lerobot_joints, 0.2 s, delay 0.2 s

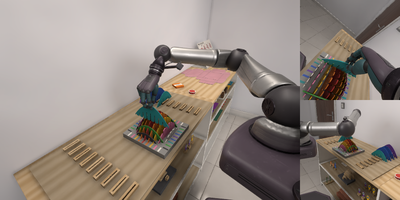R joints 42 83 99 96 -50 72 -53, 467 171 192, -3 7 -100, -27 96 7, 0, tips 15 41 124, 24 54 126, 5 54 125, -10 43 56, -22 42 51. Torso joints 664. Base. Camera 14 503 524, 71 -52 -48, -61 -79 -5
{"j1.pos": 42.1, "j2.pos": 83.1, "j3.pos": 98.9, "j4.pos": 96.2, "j5.pos": -49.6, "j6.pos": 72.2, "j7.pos": -53.1, "grip.pos": 0, "thumb_x.pos": 15.4, "thumb_y.pos": 41.0, "thumb_z.pos": 124.2, "index_x.pos": 24.4, "index_y.pos": 53.6, "index_z.pos": 125.6, "middle_x.pos": 5.5, "middle_y.pos": 53.9, "middle_z.pos": 124.9, "ring_x.pos": -10.0, "ring_y.pos": 43.0, "ring_z.pos": 55.9, "little_x.pos": -21.8, "little_y.pos": 41.6, "little_z.pos": 50.8, "t1.pos": 664.3, "forward.pos": 0.0, "left.pos": 0.0, "turn_left.pos": 0.0}

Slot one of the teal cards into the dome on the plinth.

{"j1.pos": 42.3, "j2.pos": 85.6, "j3.pos": 96.4, "j4.pos": 97.2, "j5.pos": -52.0, "j6.pos": 70.2, "j7.pos": -54.1, "grip.pos": 0, "thumb_x.pos": 18.2, "thumb_y.pos": 57.8, "thumb_z.pos": 117.3, "index_x.pos": 22.1, "index_y.pos": 45.0, "index_z.pos": 122.3, "middle_x.pos": 5.5, "middle_y.pos": 45.6, "middle_z.pos": 120.8, "ring_x.pos": -10.1, "ring_y.pos": 43.3, "ring_z.pos": 55.8, "little_x.pos": -21.1, "little_y.pos": 40.8, "little_z.pos": 51.4, "t1.pos": 662.9, "forward.pos": 0.0, "left.pos": -0.1, "turn_left.pos": 0.0}
